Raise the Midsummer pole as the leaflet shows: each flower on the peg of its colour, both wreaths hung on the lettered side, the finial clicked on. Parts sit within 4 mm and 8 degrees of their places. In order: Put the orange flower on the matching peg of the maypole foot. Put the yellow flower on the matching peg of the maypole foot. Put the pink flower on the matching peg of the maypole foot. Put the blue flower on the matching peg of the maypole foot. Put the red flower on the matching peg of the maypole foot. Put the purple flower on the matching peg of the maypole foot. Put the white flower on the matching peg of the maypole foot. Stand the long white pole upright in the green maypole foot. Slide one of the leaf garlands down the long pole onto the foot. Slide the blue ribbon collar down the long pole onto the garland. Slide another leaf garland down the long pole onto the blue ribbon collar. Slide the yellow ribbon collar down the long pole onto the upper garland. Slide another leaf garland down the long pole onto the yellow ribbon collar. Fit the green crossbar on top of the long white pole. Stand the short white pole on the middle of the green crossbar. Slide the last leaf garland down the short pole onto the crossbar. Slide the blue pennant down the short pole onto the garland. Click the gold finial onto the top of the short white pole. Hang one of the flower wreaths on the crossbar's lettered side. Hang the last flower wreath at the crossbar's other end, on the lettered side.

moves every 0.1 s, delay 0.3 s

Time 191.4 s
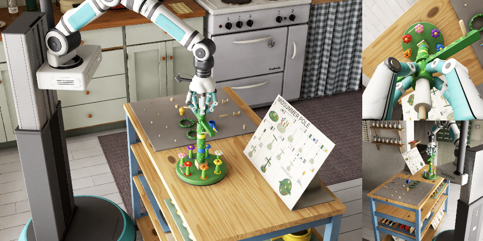C530 R517748689498600500595502531033t500475646i523493646m514520646r486520646l478493646e435642729

R499485501t500490500i509497501m507509500r494507501l491497501
R499474501t500489500i512496501m508510500r493509501l488496501
R499464501l491497501
R497454502
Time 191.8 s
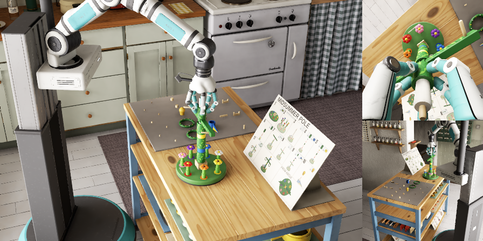C530 R517746689498600500595502531039t500472646i525492645m515522646r484522646l475492645e434641729

R495452508r499502500
R489468526
R483488544
R481498552
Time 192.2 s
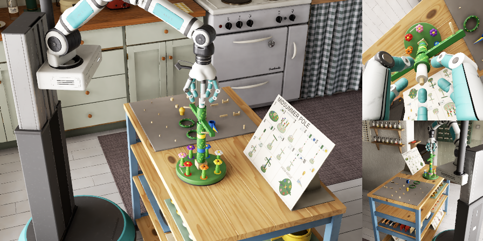C530 R517730690498600500595502531059t500463646i536489646m522531646r478530647l465489646e429635732

R482503553
R488512551501502500500
R496522547501504500500
R505532541501504500500
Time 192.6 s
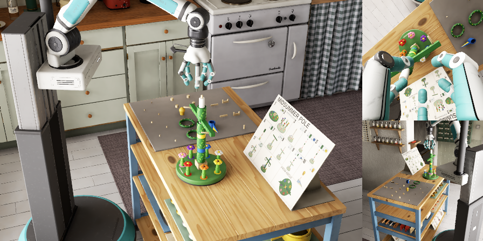C530 R511724709498600500595502531059t500462646i536488646m522531646r478530647l465489646e421626742

R512538536500505500500
R514540534500506500500
R514539533501506499500
R513539533501506499500
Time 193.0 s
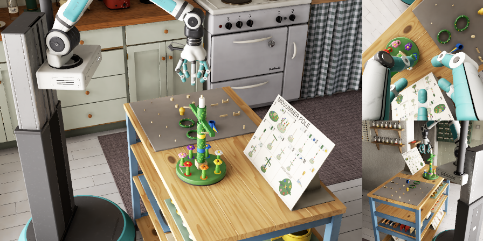C530 R512736729498600500596502526059t500462646i536488646m522531646r478530647l465489646e425628748

R513540533500506499500
R514541533500506499500
R514540533500506499500
R514540532500506498500
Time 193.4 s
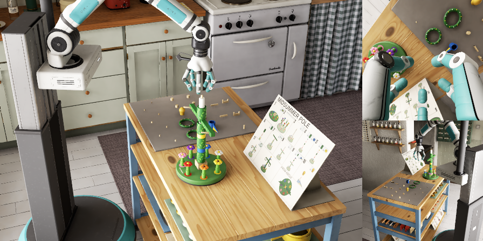C530 R519754744498600500599502517059t500462646i536488646m522531646r478530647l465489646e437637753

R514540532500505498500
R513541532501505499500
R510542531501505499500
R505543528500504499500
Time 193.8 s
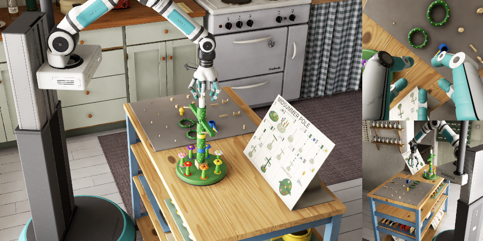C530 R526773759499600499600501508059t500462646i536488646m522531646r478530647l465489646e447649759

R500542524500502499500
R497533516
R497522509
R497510504
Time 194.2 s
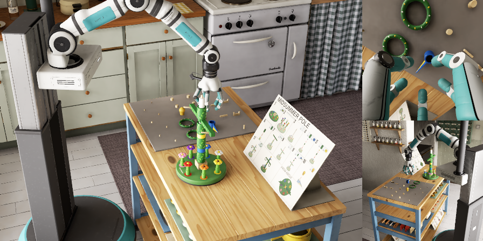C530 R531792773499600499600501501059t500462646i536488646m522531646r478530647l465489646e455664766

R498502501
hold
hold
hold
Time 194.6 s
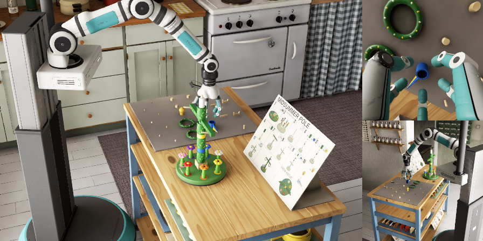C530 R530801777500600500600500501059t500462646i536488646m522531646r478530647l465489646e457668768

hold
R499499498
R499499497
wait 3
R504505496t500502500i497501500m499498500r502497500l502501500
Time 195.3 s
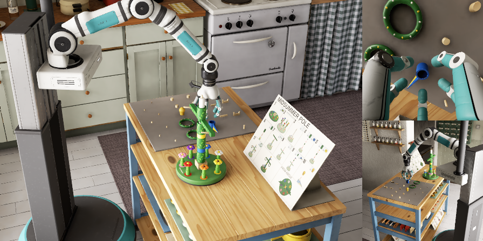C530 R530801776500600500600500501059t500462646i536488646m522531646r478530647l465489646e457668767

R508513493t500506500i494502500m497495500r504494500l506502500
R509520493t500509500i491503500m495492500r506492500l509503500
R507523494t500511500i489503500m494491500r507491500l511503500
R503521496t500511500i489504500m493491500r507491500l511503500
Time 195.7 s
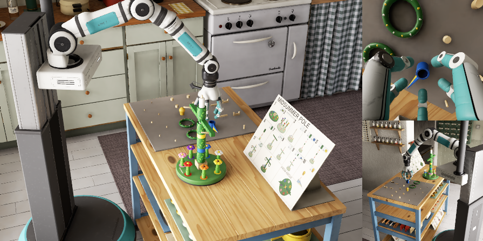C530 R532804775500600500600500501055t500465646i534489646m521530646r480528647l466489646e458671767

R500516498t500504500i495501500m494492500r503495500l504501500
R499508499t500504500i495502500m497496500r503496499l505502500
Rt500499500i499500499m500500499r501498499l501501499
Rt500505498i492503496m497495497r505493496l507503497
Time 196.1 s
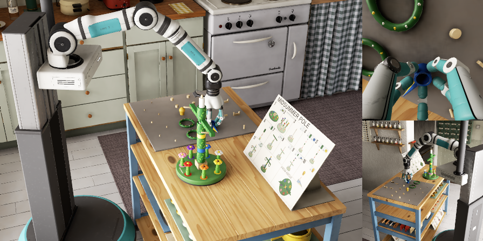C530 R534814773500600500600500501031t500477646i523493647m514520647r487519647l478492647e461680766

Rt500509496i486505493m492490494r509488493l513504493
Rt500512494i482506490m490486491r511485490l517506490
Rm491488492
Rl516506491
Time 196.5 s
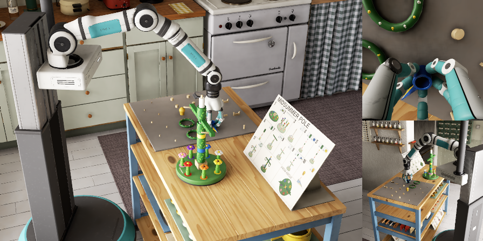C530 R534814773500600500600500501027t500478646i521493646m513517645r488517646l479493646e461680766

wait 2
R499497500
R499488500
R499476499
R498461497
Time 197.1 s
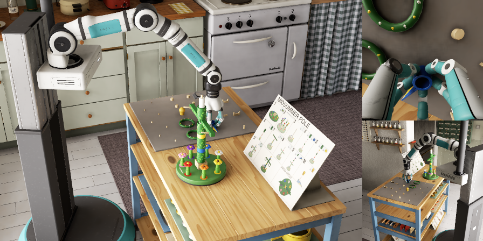C530 R534814773500600500600500501025t500479645i521493646m512517645r488517646l480493645e461680766

R496451494
R493448487
R489451480
R486454474
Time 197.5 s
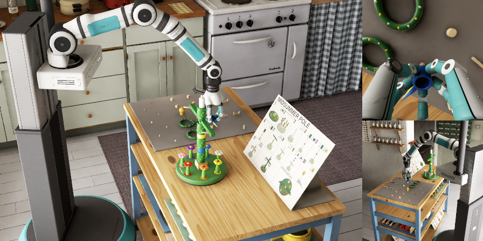C530 R534802773500600500600500501025t500479645i521493646m512517645r488517646l480493645e457668765

R484455470i483505491r509485491l515506492
R484456468
R484457468
R483457469
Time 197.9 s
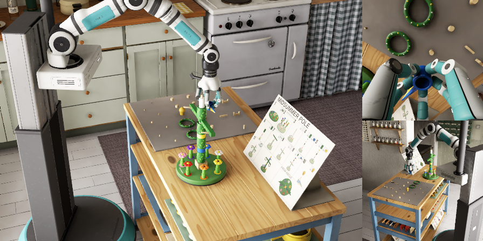C530 R529780764501600500600499501025t500479645i521493646m512517645r488517646l480493645e448650760

R483457469
R484457468
R484457468
R483457468
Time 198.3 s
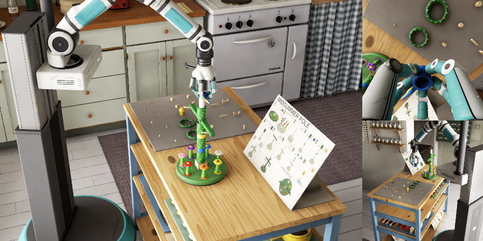C530 R521761750501600500600499501025t500479645i520493646m512517645r488517646l480493645e437637754

R484457468
R484457468
R486459466
R492465460
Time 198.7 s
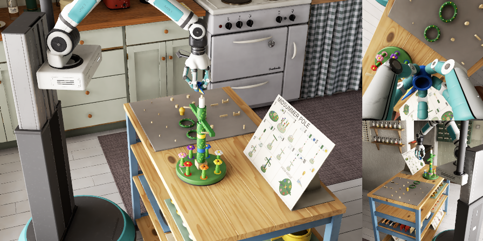C530 R514742737500600500600500501025t500479645i520493646m512517645r488517646l480493645e425627749

R499473454
R506485450
R512494449
R516499449
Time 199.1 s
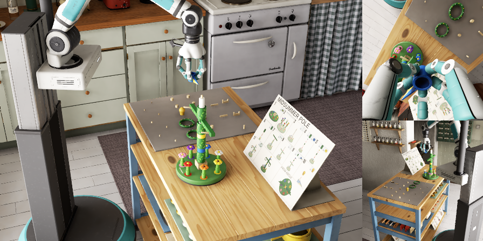C530 R509726720500600500600500501025t500479645i520493646m512517645r488517646l480493645e418624744

R515501453
R511502464
R507501476
R503499488
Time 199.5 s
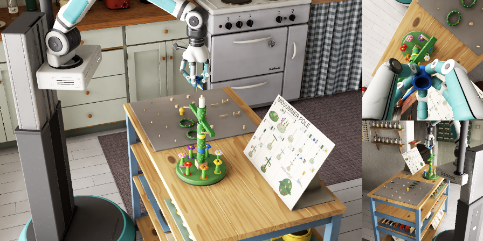C530 R514724698500600500600500501025t500479645i520493646m512517645r488517646l480493645e426631735

hold
R499499501
hold
hold
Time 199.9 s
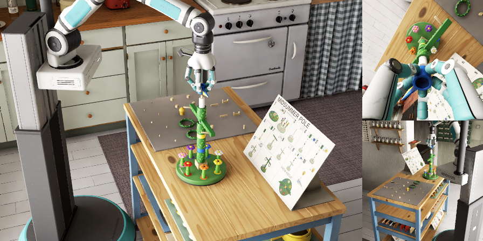C530 R517724689500600500600500501025t500479645i520493646m512517645r488517646l480493645e428634731

hold
R499499501
hold
R499499501
hold
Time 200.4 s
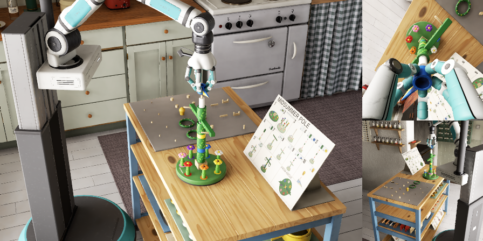C530 R517724689500600500600500501025t500479645i520493646m512517645r488517646l480493645e428634732

hold
R499507499501500500500m492488493r508484491
R500515499501500501500
R500516499
R500514500
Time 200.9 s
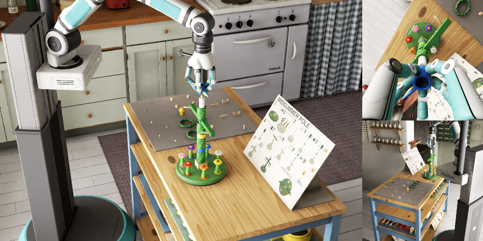C530 R517725689500600500600500501025t500479645i520493646m512517645r488517646l480493645e429635731

R498514500
R498516501
R498517500
R499515500
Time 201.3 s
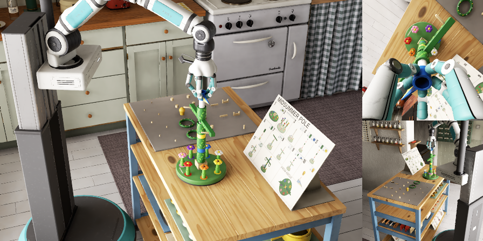C530 R518733689499600501600501501025t500479645i520493646m512517645r488516646l480493645e431637730

R499508500
hold
hold
R499499500
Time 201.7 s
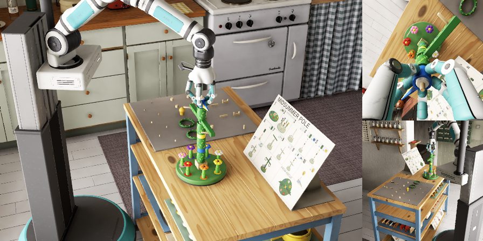C530 R517739689499600501600501501025t500479645i520493646m512517645r488516646l480493645e433639730

hold
Rt500505498i491502496m496494497r505492496l508504496
R499500500t500499500i499500500m500499500r500499500l501500500
Ri501500500m500501500r499500500l499500500
Rm500501500r499500500
Rt500500499i500500499m500501499r499501499l499500499
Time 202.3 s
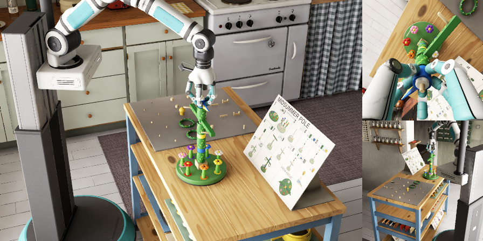C530 R518739689499600501600501501026t500478646i521493646m512517645r488517646l479493646e433639730

Rt500499499i501500499m501501499
R498496500t500495500i505498500m503504500r497504500l495499500
R498490500t500490501i510497501m506508501r494509501l490497501
R499481500t500489501i511496501m507509501r493510501l489497501
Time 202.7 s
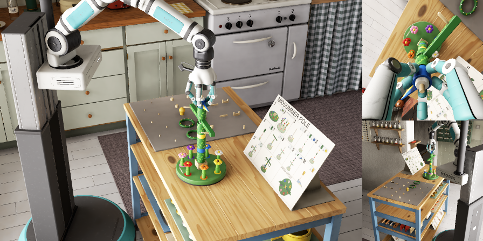C530 R518739689499600501600501501030t500477645i522493646m513518645r486518646l478492646e433639730

R499473500
R496470508m503504501
R490473523
R485482536
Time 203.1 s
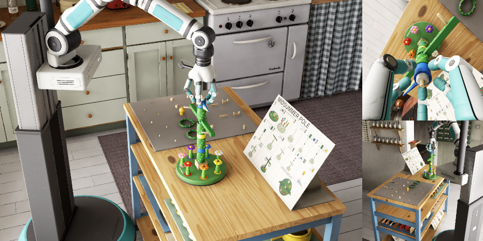C530 R517734689499600501600501501050t500466646i532490647m519526646r481526647l469490646e431637730

R482492545
R482499548
R483504549
R484510548
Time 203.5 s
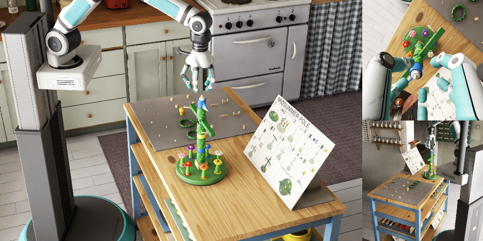C530 R513724701499600500600501501055t500464646i534489647m521529647r479529647l466489646e423628738

R487517546
R490523544
R492528542
R492530541
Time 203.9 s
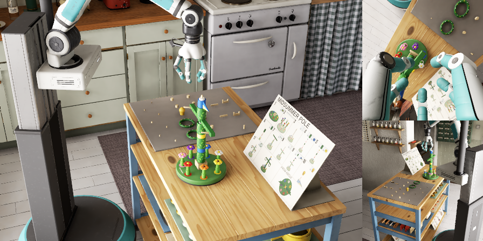C530 R507728723499600500600501501055t500464646i534489647m521529647r479529647l466489646e418623747

R492530540
R493530540
R493530541
R493530541
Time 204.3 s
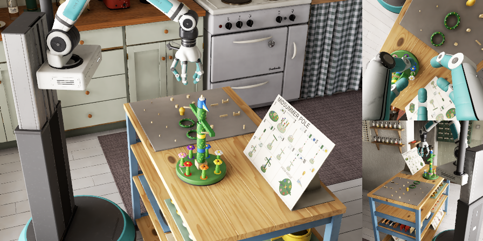C530 R505741742499600500600501501055t500464646i534489647m521529647r479529647l466489646e420624753

R492530540
R492530540500501499500
R493530540
R493530540
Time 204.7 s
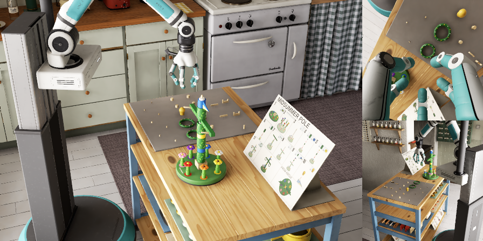C530 R503755761499600500600501501055t500464646i534489647m521529647r479529647l466489646e425627759

R493530540
R493530540
R493530540
R493531540
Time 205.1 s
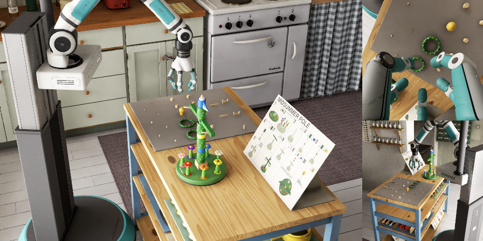C530 R501769779499600499600501500055t500464646i534489647m521529647r479529647l466489646e432633768

R492532538
R492535533
R492537527501500499500
R494533520
